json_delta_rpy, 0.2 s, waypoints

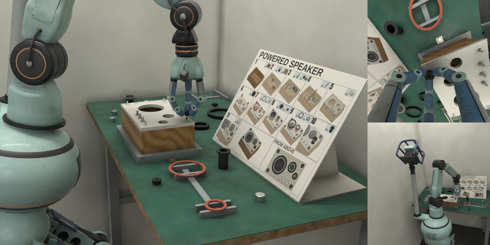R 323 -162 124, 2 -1 -100, -57 82 -2, 15, tips 0 -14 146, 14 9 146, -13 9 147. Base. Camera -87 -1248 481, 33 89 -32, 94 -34 0

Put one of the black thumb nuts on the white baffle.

{"arm": {"position": {"x": -1.0, "y": 0.0, "z": -4.0}, "rotation": {"roll": -0.1, "pitch": 0.0, "yaw": 0.0}, "grip": 0.01, "thumb": {"thumb_x": 0.0, "thumb_y": 12.5, "thumb_z": -6.2}, "index": {"index_x": -15.9, "index_y": -6.7, "index_z": -8.1}, "middle": {"middle_x": 18.8, "middle_y": -10.3, "middle_z": -11.0}}, "base": {"forward": -0.1, "left": 0.0, "turn_left": 0.0}}
